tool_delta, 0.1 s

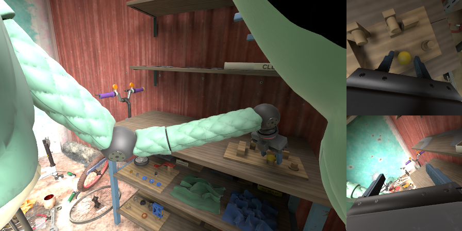R 227 -122 583, -73 7 68, 66 33 67, 110. L 406 340 582, 42 88 23, 47 1 -88, 54. Base. Camera 1183, 1 29 96, 100 -3 0

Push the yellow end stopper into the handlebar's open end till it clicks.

R500500500500500500500 L500500501500500500460 B500500500
